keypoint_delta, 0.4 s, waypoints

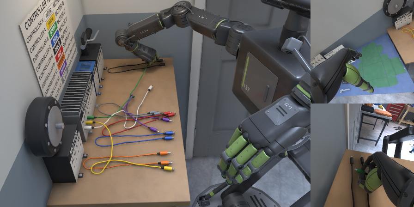R -42 749 1278, 9 91 41, 98 0 -21, 2, tips 18 34 106, 18 57 108, 6 45 62, -10 43 55, -23 42 50. L 167 402 336, 0 100 0, 96 0 26, 96, tips 15 12 123, 21 -106 124, 4 -106 125, -13 -107 122, -28 -104 102. Base. Camera 1634, -1 63 78, 100 2 0

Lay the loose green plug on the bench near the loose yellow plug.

R510496522504500499496500501t500509495i502489493m500500501r500500501l500500500 L500500500t500500500 B500501500
